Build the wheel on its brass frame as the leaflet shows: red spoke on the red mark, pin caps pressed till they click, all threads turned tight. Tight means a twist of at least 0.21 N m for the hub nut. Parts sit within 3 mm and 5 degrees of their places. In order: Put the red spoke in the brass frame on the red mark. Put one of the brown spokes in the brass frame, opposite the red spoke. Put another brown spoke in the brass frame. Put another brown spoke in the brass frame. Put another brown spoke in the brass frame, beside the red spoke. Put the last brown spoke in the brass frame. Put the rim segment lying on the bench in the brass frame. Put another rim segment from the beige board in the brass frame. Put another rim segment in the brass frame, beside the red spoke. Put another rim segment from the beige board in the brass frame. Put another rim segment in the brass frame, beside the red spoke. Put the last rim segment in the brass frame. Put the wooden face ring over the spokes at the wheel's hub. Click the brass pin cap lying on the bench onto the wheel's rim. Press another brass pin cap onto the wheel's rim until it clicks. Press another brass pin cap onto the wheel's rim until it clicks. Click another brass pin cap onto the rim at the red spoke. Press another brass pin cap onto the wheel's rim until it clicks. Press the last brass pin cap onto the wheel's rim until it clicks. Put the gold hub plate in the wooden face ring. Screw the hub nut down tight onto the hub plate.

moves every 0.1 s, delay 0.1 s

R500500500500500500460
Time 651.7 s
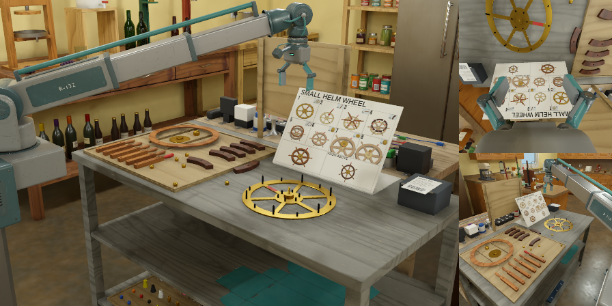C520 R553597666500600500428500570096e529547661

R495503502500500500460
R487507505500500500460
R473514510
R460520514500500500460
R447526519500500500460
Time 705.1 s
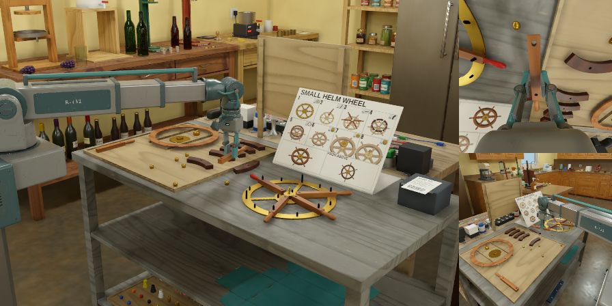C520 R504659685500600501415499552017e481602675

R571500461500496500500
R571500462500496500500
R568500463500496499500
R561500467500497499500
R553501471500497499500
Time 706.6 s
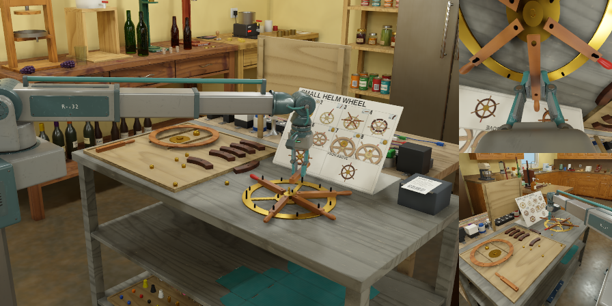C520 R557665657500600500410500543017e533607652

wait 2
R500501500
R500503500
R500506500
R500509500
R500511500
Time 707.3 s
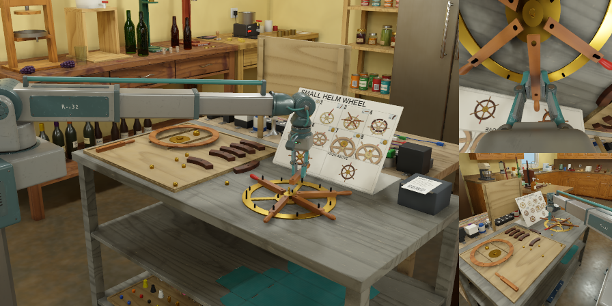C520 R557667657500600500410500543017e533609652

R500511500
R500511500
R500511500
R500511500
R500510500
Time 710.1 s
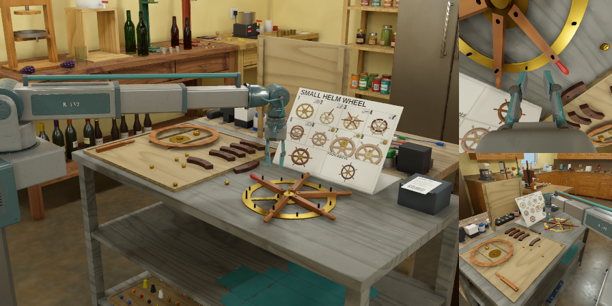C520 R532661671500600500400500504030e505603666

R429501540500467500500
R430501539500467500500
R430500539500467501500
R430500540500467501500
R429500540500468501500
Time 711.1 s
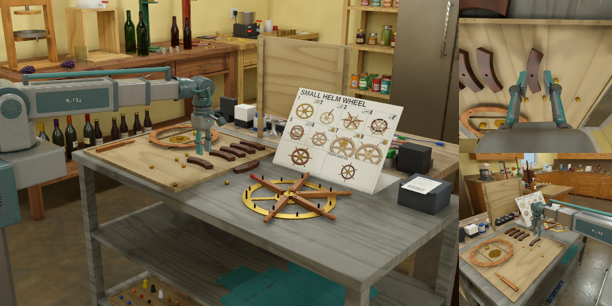C520 R474661703501600500438500422030e452603690

R430500539500467501500
R430500539501467501500
R429500540501468501500
R429500540500468500500
R429500540500468500500
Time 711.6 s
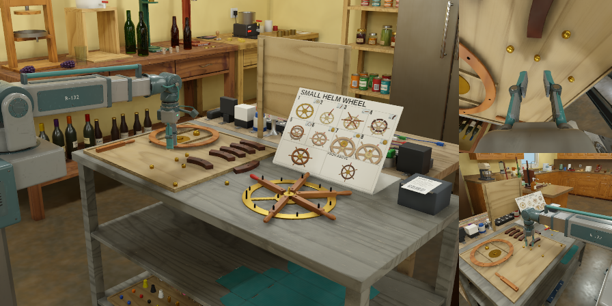C520 R443661720500600500483500402030e425603702

R430500540500467501500
R430500540501467501500
R430500539501467501500
R431500539501468501500
R437501536500471501500
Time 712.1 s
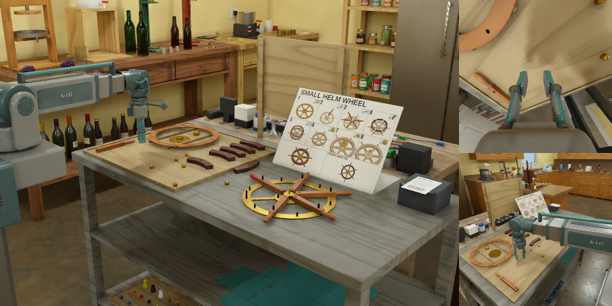C520 R412661737501600500531500405030e399603716

R445502531500475501500
R455503526500479501500
R462505522500482501500
R470509518501486501500
R477514513501489500500
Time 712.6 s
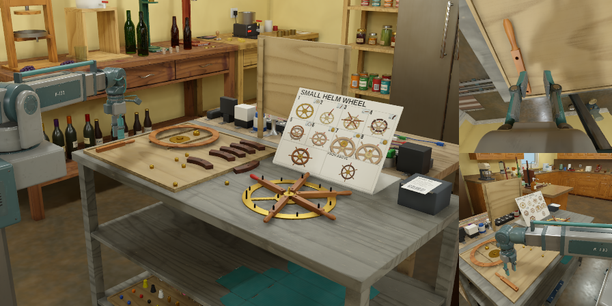C520 R388662751500600499566499425030e378604728

R485515509500493500500
R492513505
R497508502
R499505500
hold
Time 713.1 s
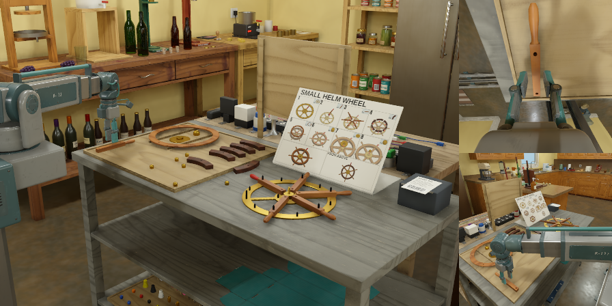C520 R382667754500600499571499430030e375608730

hold
hold
R500506499
R500511499
R500514499
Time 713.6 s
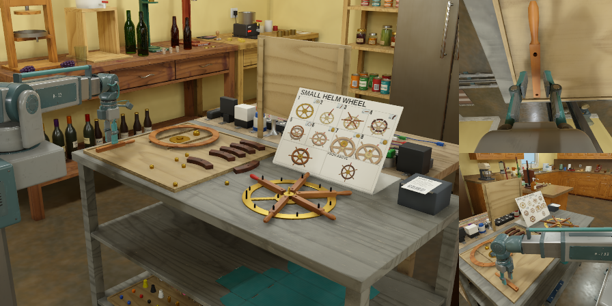C520 R382669753500600500571500430030e375609730

R500513499
R500510500
R500507500
hold
hold
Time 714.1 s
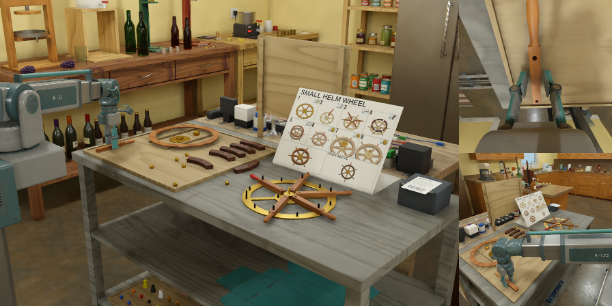C520 R382674753500600500571500430030e375613730

hold
R500500500501500500478
hold
hold
hold
hold
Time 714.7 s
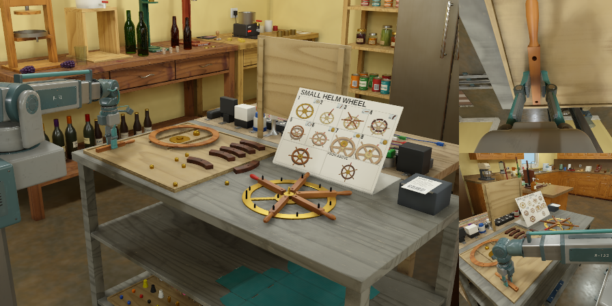C520 R382674753500600500571500430017e375613729

hold
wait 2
R500491500
R501481499500501500500
R506471495500505500500
R512468489499510500500
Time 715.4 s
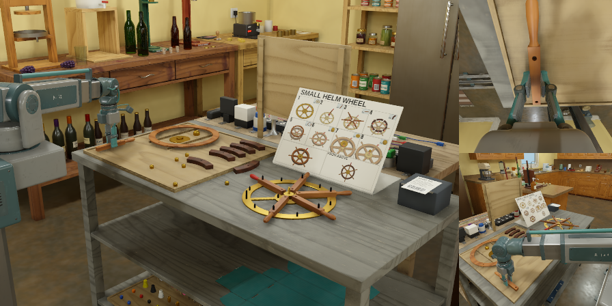C520 R383670753500600501571500429017e375609729

R525472478500520500500
R537479468500529500500
R548488459500537500500
R553494454500542500500
R555498452499544500500
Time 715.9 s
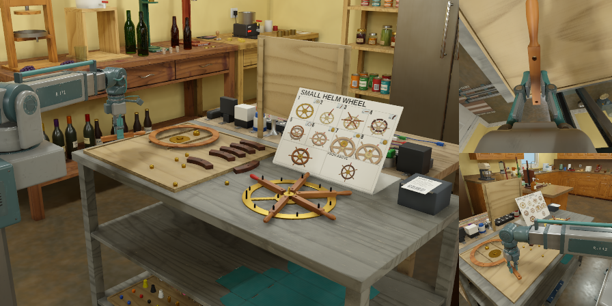C520 R396660741500600501540501408017e388602716

R555499452499544500500
R556500452499544499500
R556500452499544499500
R556500451499544499500
R556500452500544499500
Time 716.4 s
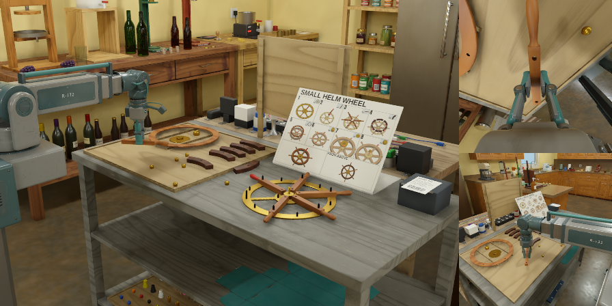C520 R418660723500600500482500402017e404602703

R556500452500545499500
R556500452500545499500
R556500452499544500500
R556500452499544500500
R556500452499544500500
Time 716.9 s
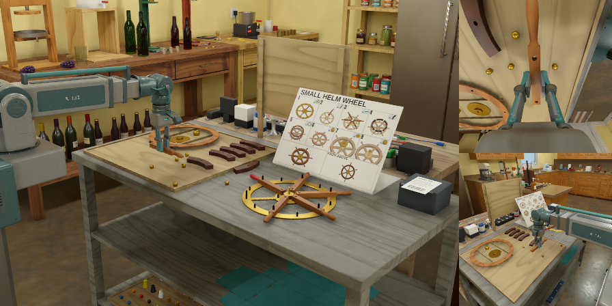C520 R442660702500600501425500434017e423602686

R556499452499544499500
R556499452499544499500
R556500452499544500500
R556500451499545500500
R556500451499545500500
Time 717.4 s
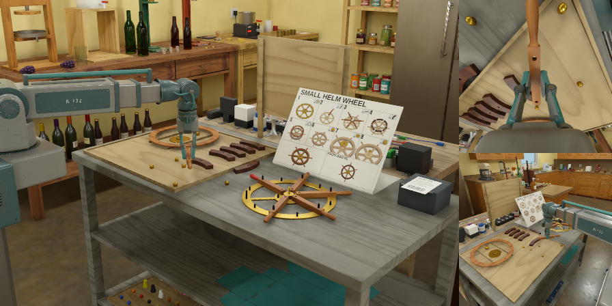C520 R469660680500600500400500501017e449602667

R556500452499544499500
R556500452500544499500
R556500452500544499500
R556500452500544500500
R555500452499544500500
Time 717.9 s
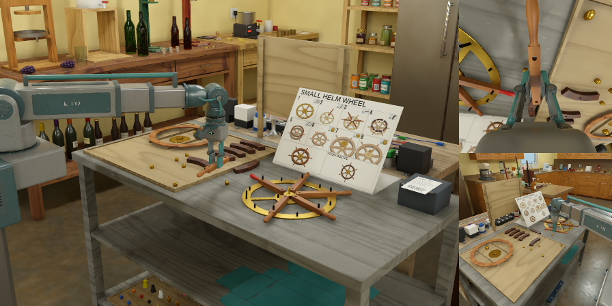C520 R491660661500600500418500557017e467602654

R553500454499543500500
R548500458499538500500
R542501464500533500500
R535503470500527499500
R529505475500523499500
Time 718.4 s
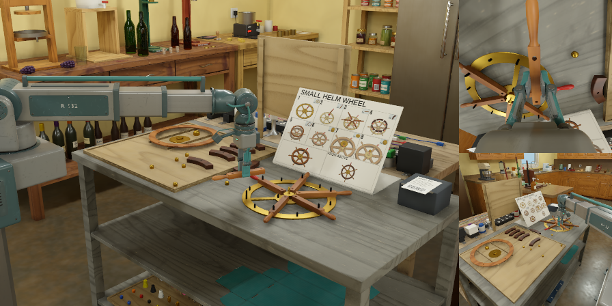C520 R513660642499600500465500594017e489602639

R522510480499518500500
R517513485499514500500
R511513491500509500500
R505510496
hold
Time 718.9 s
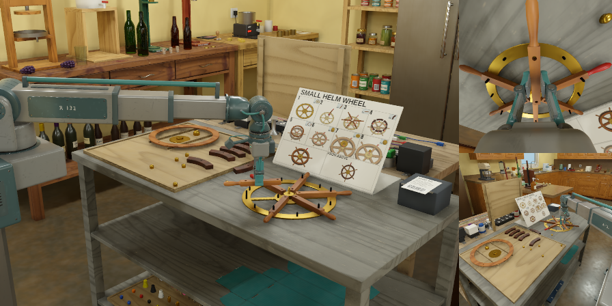C520 R523664634500600500492500600017e499606632

R500503500
hold
R500501500
hold
hold
hold
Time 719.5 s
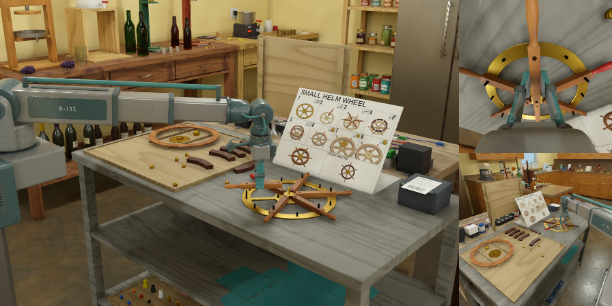C520 R523666634500600500493500600017e499607632

R500501500
R500503500
R500506500
R500509500
R500510500
R500511500
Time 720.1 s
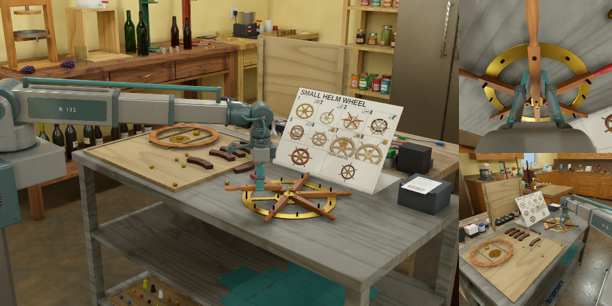C520 R523668634500600500492500600017e499609632

R500511500
R500511500
R500511500
R500511500
R500509500
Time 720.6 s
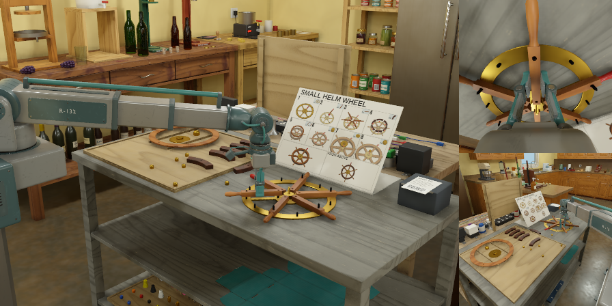C520 R523673634500600500492500600017e499614632

R500506500
R500503500
hold
R500501500
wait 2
R500501500500500500513
hold
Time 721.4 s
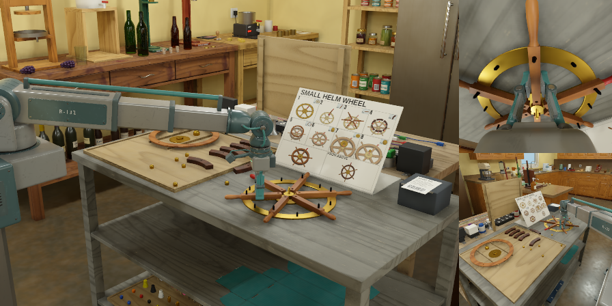C520 R523675634500600500492500600017e499615632

hold
hold
hold
hold
R500495500
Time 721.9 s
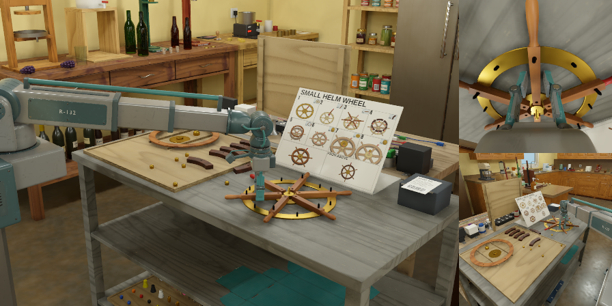C520 R523675634500600500492500600030e499615632

R500487500
R500477503500499500511
R499469507500498500500
R498469520500494500500
R497475537500488500500
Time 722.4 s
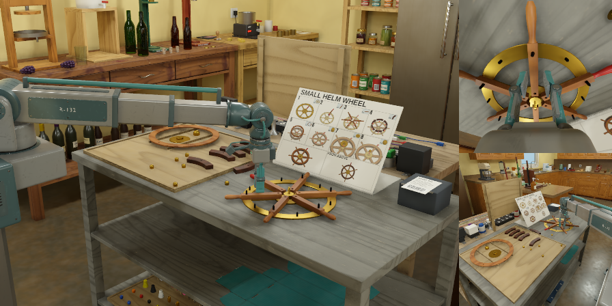C520 R523666636500600500490500599037e498607634

R496484554500482500500
R495492567500478500500
R493496574500476500500
R493498578500476500500
R493500576500476500500
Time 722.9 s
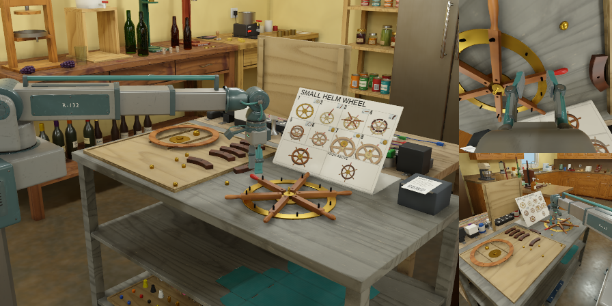C520 R521661660500600500463500593041e497603652

R494501573500477500500
R494502565501479500500
R495503555501482500500
R496506544501486500500
R497509537500488500500
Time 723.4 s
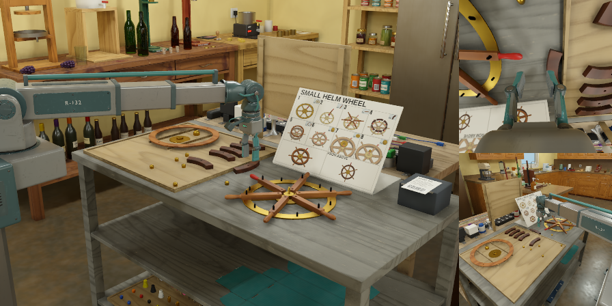C520 R518662689500600500436500577041e495604678

R497514530500490500500
R498519522500493500500
R499519513501496500500
R500515506
R500509502
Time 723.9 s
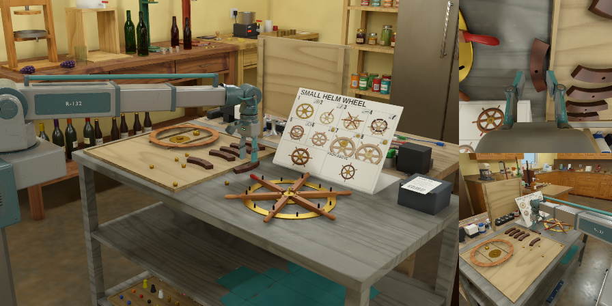C520 R517669700500600500428500569041e494610689

R500505500
hold
hold
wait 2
R501501499
R503501497
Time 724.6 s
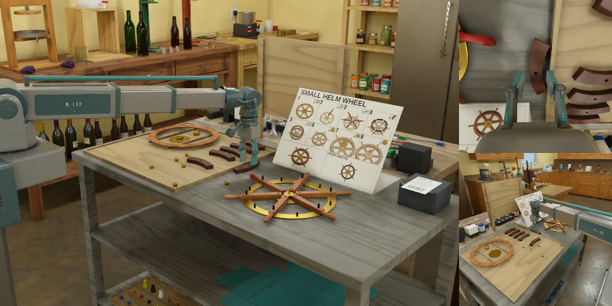C520 R517670700500600500427500569041e494611689

R505502495
R505502495
R505502495
R504503496
R502505498
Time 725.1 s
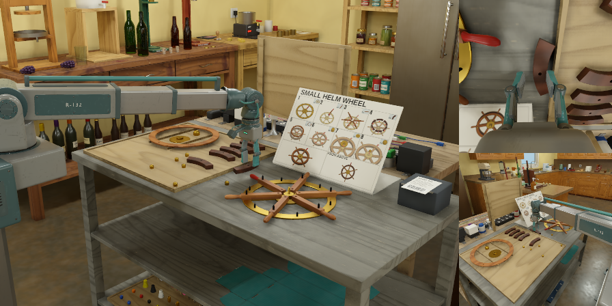C520 R519671698500600500427500569041e496612688

R501506499
R500507500
R500505500
R500500500
hold
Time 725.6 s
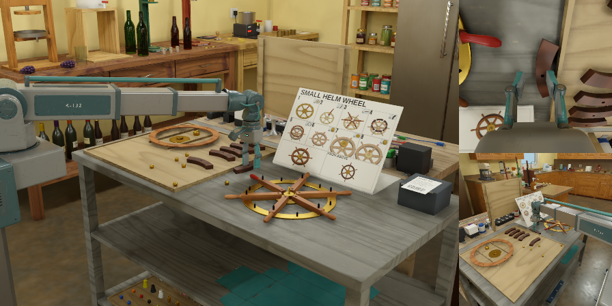C520 R519673697500600500427500569041e497614687

hold
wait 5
R500501500
R500501500499500500500
R501501499
R502501498
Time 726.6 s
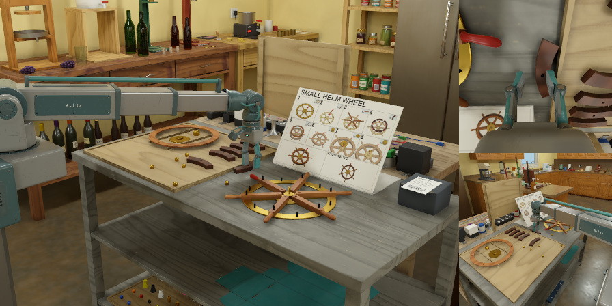C520 R519673697500600500427500569041e497613687

hold
R503501497
hold
R502498498
R500495500500500500492
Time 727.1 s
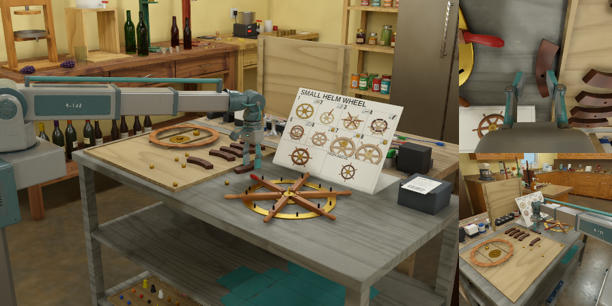C520 R520673697500600500428500569041e497613687

R495489505
R491486509
R492489508
R496495504
R499502501
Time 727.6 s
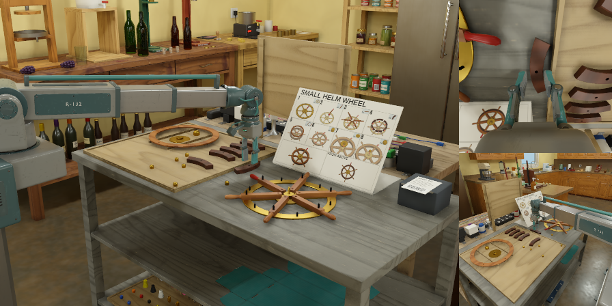C520 R518669699500600500427500569033e495610688

R500505500
R500505500
R500503500
hold
hold
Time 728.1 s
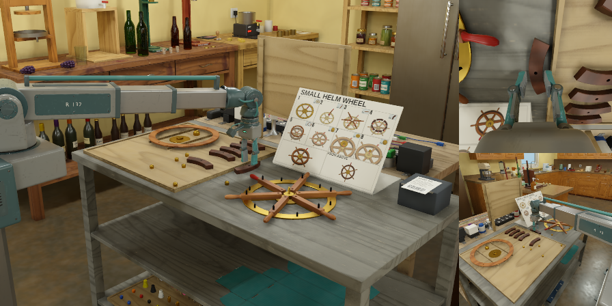C520 R518670699500600500427500569033e495611689

hold
R500505500
R499510500
R499513500
R500513500
R500509500
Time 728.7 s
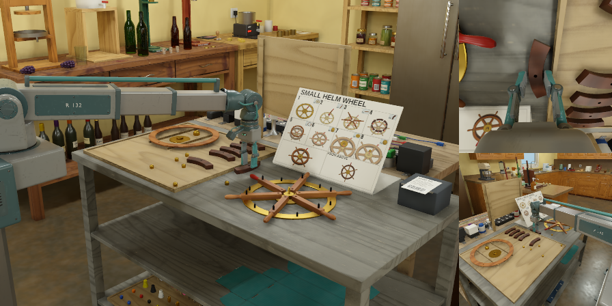C520 R518673699500600500427500569033e495613689

R500506500
hold
hold
R500500500500500500484
hold
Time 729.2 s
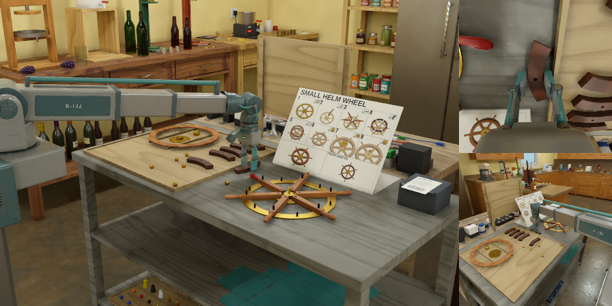C520 R518675699500600500427500569033e495616689

hold
hold
hold
hold
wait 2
R500490500
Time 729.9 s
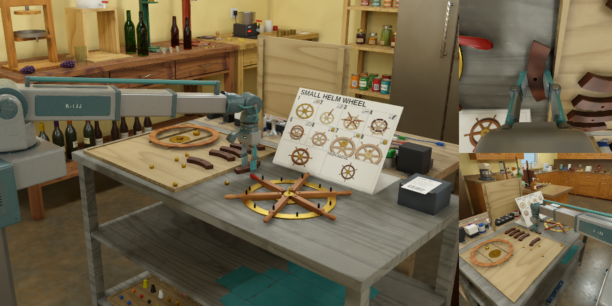C520 R518675699500600500427500569028e495616689

R500480499
R502469494500501500500
R505464485500503500500
R511467467500507500500
R516473449500511500500
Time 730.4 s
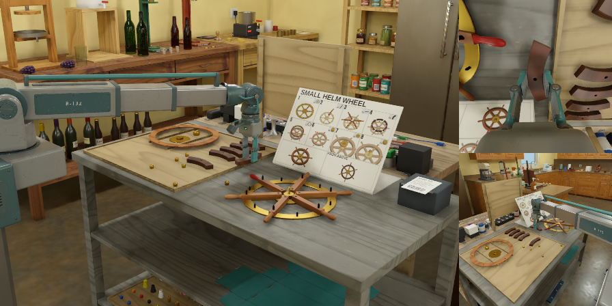C520 R519664694500600500430500571028e496605684

R521484434500514500500
R523492425500516500500
R525498421500517500500
R525500419500518500500
R526500419499518500500
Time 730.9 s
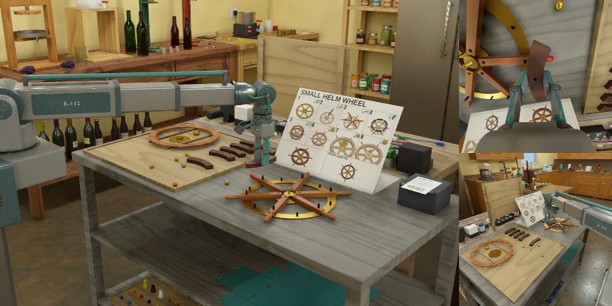C520 R528659667500600500446500584028e503602663

R525500419499517500500
R525500419499517500500
R525500419500517500500
R525500422500517499500
R524500426499516499500
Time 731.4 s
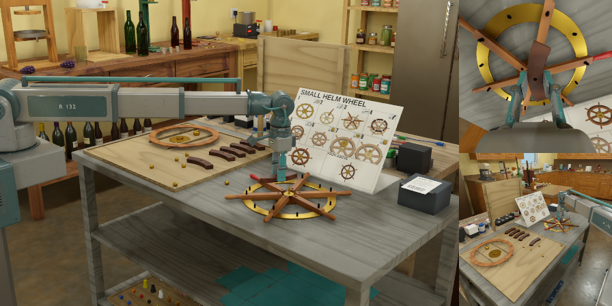C520 R541659628500600501472499596028e516602627

R520502437499514500500
R516503447499512500500
R513507457500509500500
R511510464500508500500
R508517474
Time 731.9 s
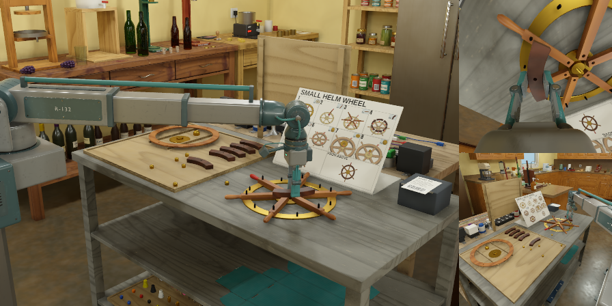C520 R548661607500600500488500599028e522603610

R505521484499504500500
R502519493
R501513497
R500507499
R500503500
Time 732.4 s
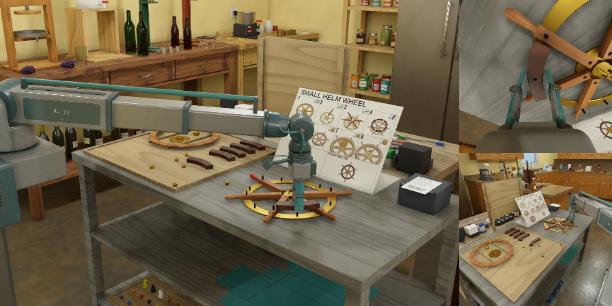C520 R549668602500600499493501600028e525609604

R500501500
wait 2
R500501500
R500502501501500500500
R500504501
R500505501
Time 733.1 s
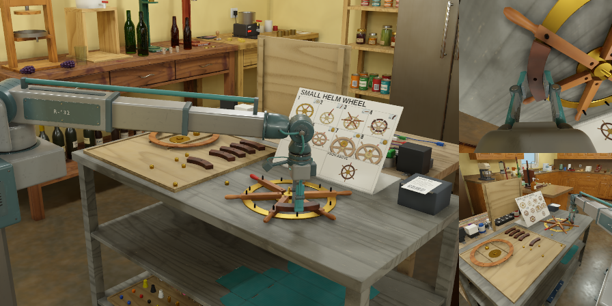C520 R549669602500600500493500600028e525611604

R500506501
R500507501
R500507501
R500507501
R500507501
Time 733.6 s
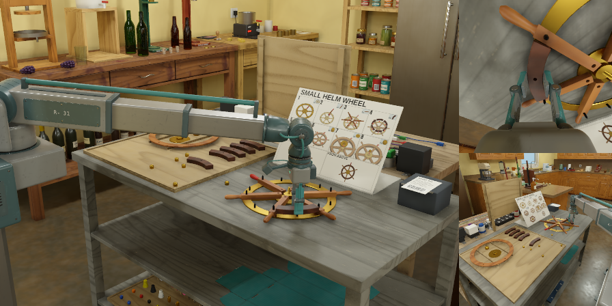C520 R549672602500600500493500600028e525613604

R500507500
R500506500
R500504500
hold
hold
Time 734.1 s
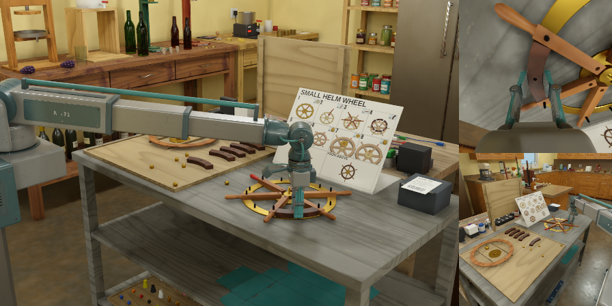C520 R549674602500600500493500600028e525615604

R500501500500500500512
hold
hold
hold
R500497500
